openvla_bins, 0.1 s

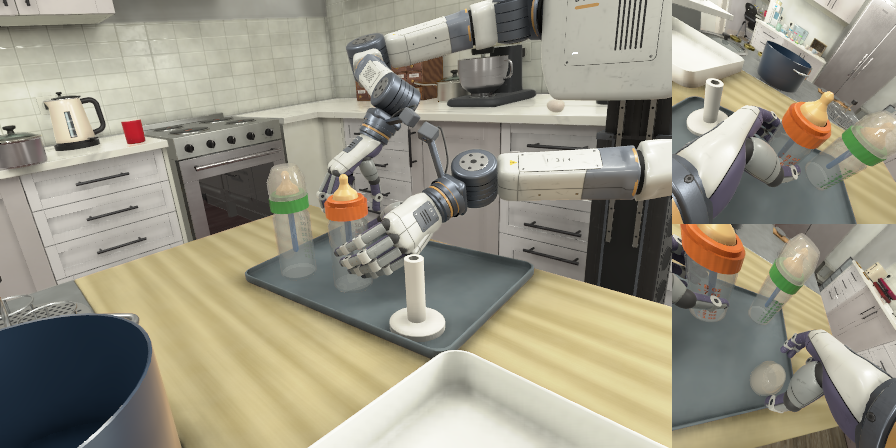R 35 -29 859, 10 94 33, -96 19 -23, 74, tips 15 2 124, 24 91 126, 7 91 125, -10 41 66, -21 39 59. L 23 32 689, -81 41 42, 29 -34 89, 55, tips 16 -13 124, 21 -81 125, 4 -83 126, -13 -81 122, -27 -79 109. Camera 337, -10 -94 -33

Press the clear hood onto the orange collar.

128 132 129 128 128 128 195 128 128 128 128 128 128 128 128 128 128 128 128 128 128 128 128 128 128 128 128 128 107 128 128 128 128 128 128 128 128 128 128 128 128 128 128 128
